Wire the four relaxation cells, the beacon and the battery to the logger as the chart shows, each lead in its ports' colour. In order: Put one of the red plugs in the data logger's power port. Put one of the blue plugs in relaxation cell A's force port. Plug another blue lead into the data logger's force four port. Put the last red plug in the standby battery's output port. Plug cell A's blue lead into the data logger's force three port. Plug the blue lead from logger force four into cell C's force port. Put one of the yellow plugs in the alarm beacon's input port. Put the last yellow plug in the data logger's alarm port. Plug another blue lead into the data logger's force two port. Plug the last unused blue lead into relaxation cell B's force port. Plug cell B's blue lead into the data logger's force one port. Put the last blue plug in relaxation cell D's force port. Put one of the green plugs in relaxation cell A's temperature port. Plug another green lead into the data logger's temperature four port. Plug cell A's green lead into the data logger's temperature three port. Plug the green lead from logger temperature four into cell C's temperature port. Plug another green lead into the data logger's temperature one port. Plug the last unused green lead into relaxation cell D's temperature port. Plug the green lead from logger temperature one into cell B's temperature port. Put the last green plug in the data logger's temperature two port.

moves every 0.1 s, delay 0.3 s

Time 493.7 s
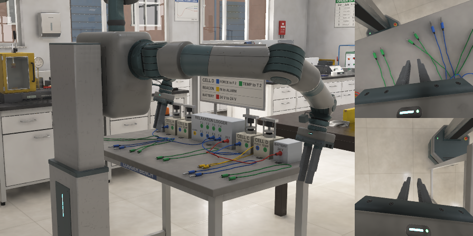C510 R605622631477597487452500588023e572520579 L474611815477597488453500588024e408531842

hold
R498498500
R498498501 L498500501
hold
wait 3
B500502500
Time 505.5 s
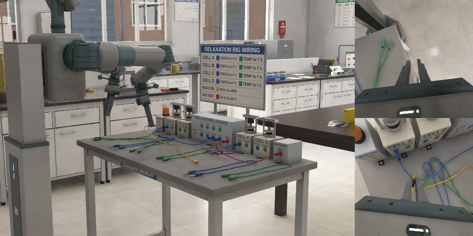C510 R463623895525597505524499403011e482524818 L398611918477597489455500589024e332531946

R504509548502482499500
R511508536501487499500
R515506526501492499500
R515503517501495500500
R512501510
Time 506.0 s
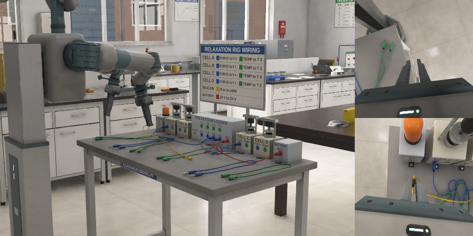C510 R460627920521597514556500417011e465532831 L398611918477597489455500589024e332531946

R507500504
hold
hold
R501499498
hold
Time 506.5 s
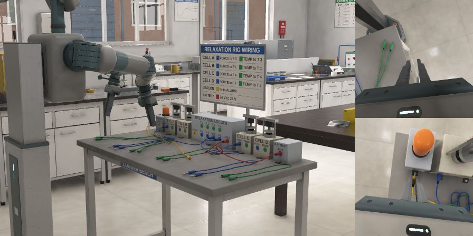C510 R464628927520597516561500421011e459537834 L398611918477597489455500589024e332531946

hold
hold
hold
R500498497
R501498496
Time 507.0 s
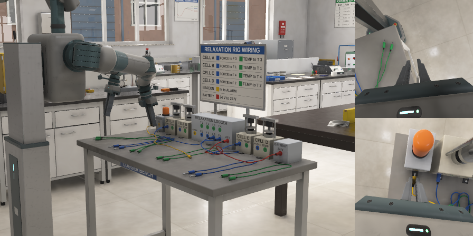C510 R465628927521597516561500421011e459537835 L398611918477597488455500589024e332531946

hold
hold
hold
hold
R503498502
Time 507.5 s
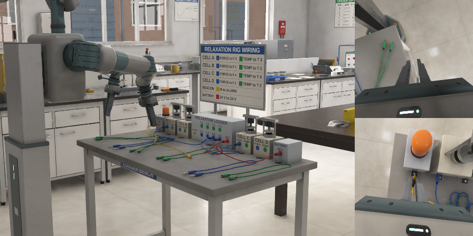C510 R465628926521597516561500421011e459537834 L398611918477597488455500589024e332531946

R507498504
R509499505
R509499505
R507499504501500499500
R508499504
R510498506
